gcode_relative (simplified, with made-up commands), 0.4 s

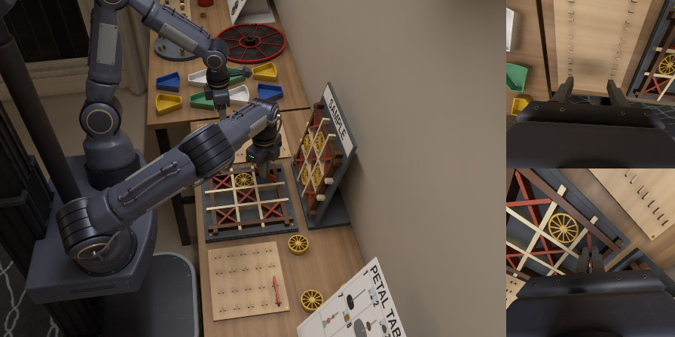R 505 72 49, 0 0 -100, 70 71 0, 5. L 401 274 112, 0 0 -100, 4 -100 0, 64. Base. Camera 372 -904 1073, 7 69 -72, 99 -13 -3

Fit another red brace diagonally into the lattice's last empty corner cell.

T1 G91 G1 X0.3 Y-1.3 Z0.1 A0.0 B0.0 C0.0 S0.0
